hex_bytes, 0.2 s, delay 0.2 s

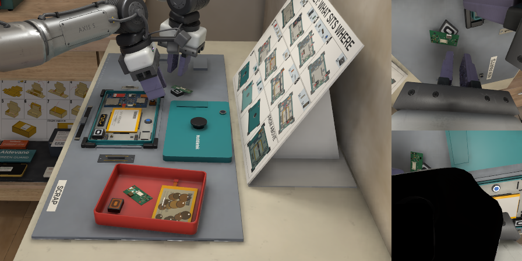R -82 467 911, 34 94 -1, -1 -1 -100, 30. L -37 458 1005, -14 99 5, -92 -15 36, 16. Base. Camera 518, 1 53 85, 100 -1 0

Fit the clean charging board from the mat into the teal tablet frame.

7E5801851800800800CA8800800800800800800D5A800800800
